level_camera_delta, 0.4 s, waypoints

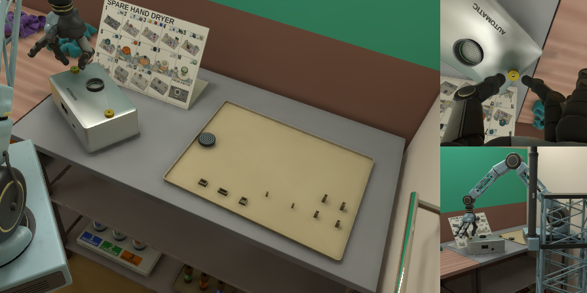R -396 826 1136, 0 100 0, -96 0 28, 33, tips 0 -29 176, 30 124 157, 0 27 178, -30 125 157. Base. Camera 1823, 7 72 69, 100 -9 0

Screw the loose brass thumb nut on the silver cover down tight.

R501513500500444500501t500500500i500500499m500500500r500500500 B500500500
